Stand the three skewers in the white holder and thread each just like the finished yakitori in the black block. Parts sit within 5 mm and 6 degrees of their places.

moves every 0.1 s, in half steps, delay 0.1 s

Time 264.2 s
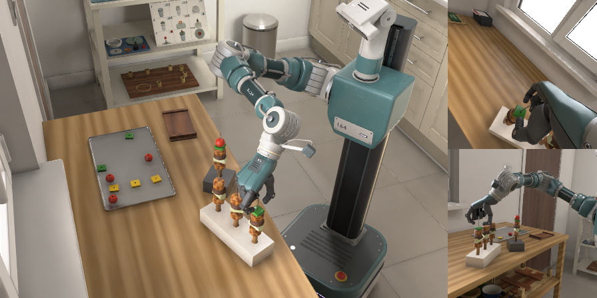C540 R528718461510599489425500433020t517522607i517571608m506544567r490541560l478541553e510671560

R457442553509510516500m500500504l500499502
R444452568513512519500r500500502l500500502
R437462574515514520500m500500501r500500502l500500502
R435476580513516517500r500500502e490486554
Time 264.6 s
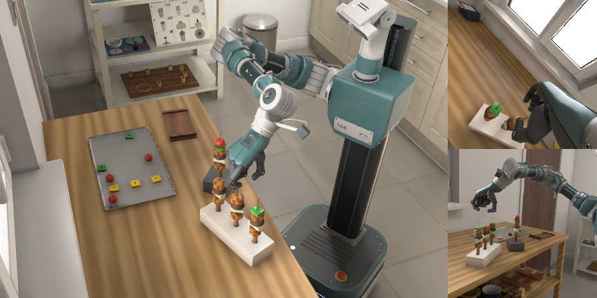C540 R519706471500600494422496438021t517522607i517572608m506543574r490541562l478539557e511664567

R435490580511516512500r500500502l501500502e487494559
R435510582506514506500r500500502e479512569
R437526582503512503500e473528575
R436536584499512497500r500499501e472538583
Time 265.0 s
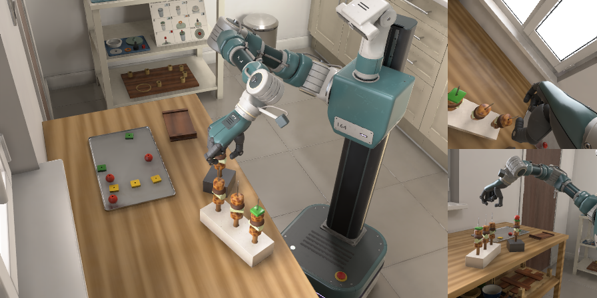C540 R504704488491600502416494446021t517522607i517572608m506543574r490541565l479539559e508663580

R437536582497512497500r500499501e475540587
R438538585497512497500
R439540583497512497500
R438542585495514496500
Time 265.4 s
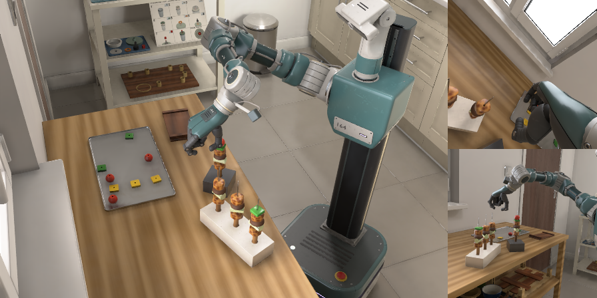C540 R491712505493600501412494454021t517522607i517572608m506543574r490540566l479539559e502671598

R436542584495514496500
R438540585497512497500e504548582
R437540582497512497500
R439538583497512497500
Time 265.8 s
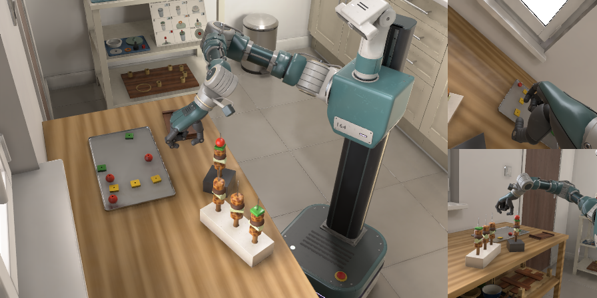C540 R477721522496600498407496462021t517522607i517572608m506543574r490540566l479539559e501683615

R436542584495514496500
R438540585495514496500
R438540585497512497500
R438540585496512499500
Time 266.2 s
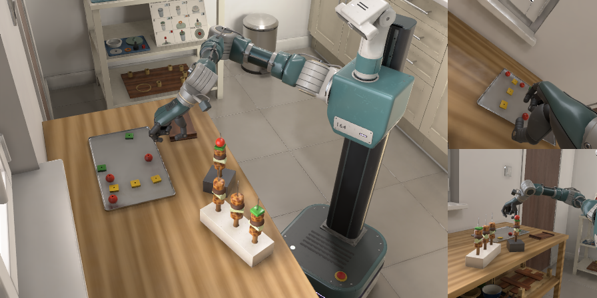C540 R463730539499600494404497471021t517522607i517572608m506543574r490540566l479539559e504694630

R439540583494512498500
R438540585494512498500
R436540584496512499500
R436540584496514499500
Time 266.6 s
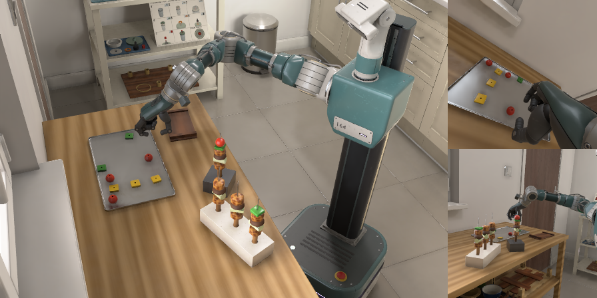C540 R450738556500600491402498479021t517522607i517572608m506543574r490540566l479539559e509703640

R439540583494514498500
R441540582494512498500
R444540578496512499500
R453538564496510499500
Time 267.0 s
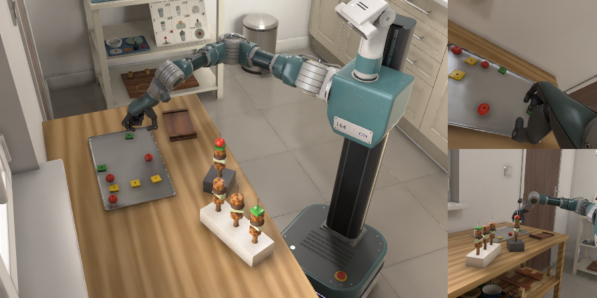C540 R436747573501599487401500489021t517522607i517572608m506543574r490540566l479539559e514708646

R465536547498508499500
R482528528
R494518513499502502500e502508501
Re503508499
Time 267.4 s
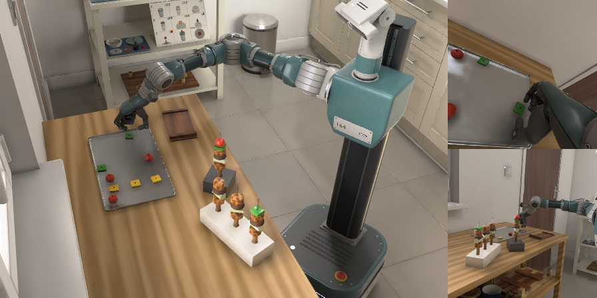C540 R428755584501599485400500494021t517522607i517572608m506543574r490540566l479539559e515709648

R502500501
hold
hold
hold
